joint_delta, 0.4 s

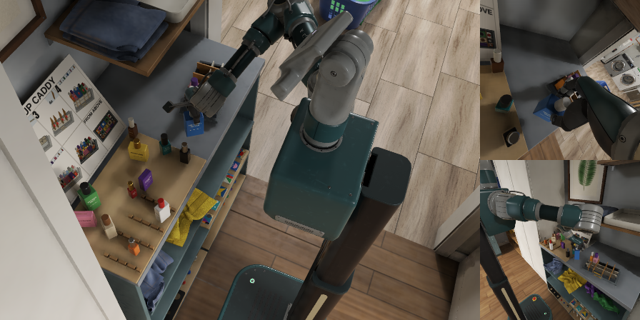R joints 77 60 -113 123 33 -89 129, 437 -265 125, 1 -1 -100, 61 -80 1, 33, tips 15 22 124, 24 70 125, 6 71 125, -10 40 57, -21 41 51. Torso joints 867. Base. Camera 42 571 1321, 15 -52 -84, -93 -36 6

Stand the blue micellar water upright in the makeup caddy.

R586709493578482641235486t501514496i499492498m500494498r500502499l500501499 B500500500
